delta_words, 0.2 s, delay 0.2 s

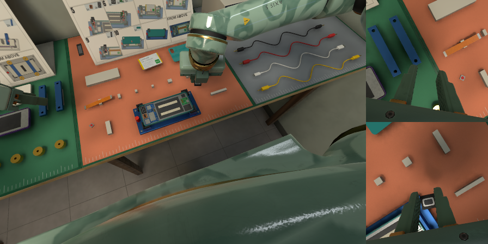R 48 410 336, 0 96 30, 100 0 1, 22. L -392 366 232, 14 91 40, 94 0 -33, 30. Base. Camera 480, 0 91 41, 100 0 0

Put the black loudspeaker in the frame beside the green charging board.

R left 25 down 3 near 53 ccw 16 close 4 L right 0 B500500500
